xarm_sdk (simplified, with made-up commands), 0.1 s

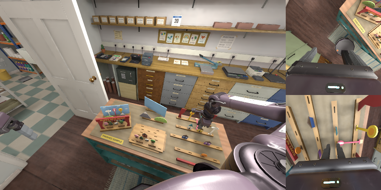R 319 -564 118, 1 0 -100, 77 -64 1, 20. L 418 343 431, 0 0 -100, -1 -100 0, 110. Base. Head -22 42. Camera 119 -21 776, 69 -28 -67, -38 -93 0
right.set_servo_cartesian([319.4, -564.1, 118.0, 179.6, -0.2, 50.6])
right.set_gripper_position(158)
left.set_servo_cartesian([418.2, 343.2, 431.1, 179.8, -0.2, -0.3])
left.set_gripper_position(850)
base.move(0.0, 0.0, 0.0)
head.move(-22.2, 42.1)

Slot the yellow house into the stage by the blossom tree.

right.set_servo_cartesian([311.2, -592.0, 111.6, 179.5, 0.0, 50.5])
left.set_servo_cartesian([418.5, 343.3, 430.9, 179.9, -0.2, -0.3])
base.move(-0.1, -0.1, 0.0)
